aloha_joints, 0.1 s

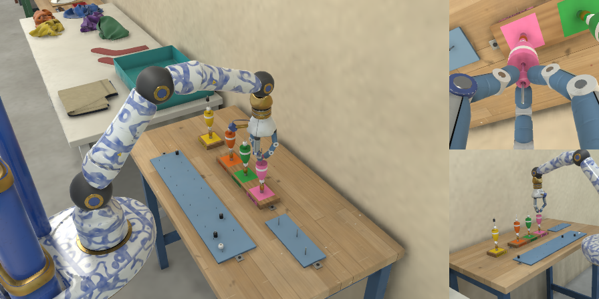R joints 23 34 7 78 -4 69 -37, 563 -169 179, 0 0 -100, 93 36 0, 10, tips 0 -14 146, 11 6 146, -12 6 146. Torso joints 513. Base. Camera -287 -910 979, 56 60 -57, 71 -71 -5
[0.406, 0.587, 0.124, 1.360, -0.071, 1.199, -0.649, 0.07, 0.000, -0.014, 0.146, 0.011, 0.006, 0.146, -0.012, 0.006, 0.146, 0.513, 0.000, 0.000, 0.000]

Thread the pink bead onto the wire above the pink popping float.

[0.405, 0.598, 0.123, 1.385, -0.073, 1.160, -0.647, 0.08, 0.000, -0.015, 0.146, 0.012, 0.006, 0.146, -0.013, 0.006, 0.146, 0.514, 0.000, 0.000, 0.000]
